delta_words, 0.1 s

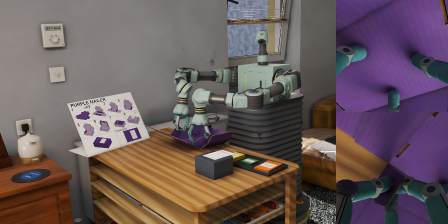R 36 508 1965, -17 98 -12, 59 0 -81, 0, tips 0 -9 142, 3 5 141, -6 3 142. L 150 549 1892, -1 100 2, 56 2 -83, 72, tips 0 39 146, 46 -20 147, -39 -19 146. Base. Camera 1312, -1 20 98, 100 6 0

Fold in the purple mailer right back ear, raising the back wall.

R right 4 down 21 away 4 tipaway 1 tipright 1 open 21t500521487i478485480m526485478 L right 3 down 22 near 2 tipnear 1 tipright 1 open 9t500511502i495498502m495496502 B500500500
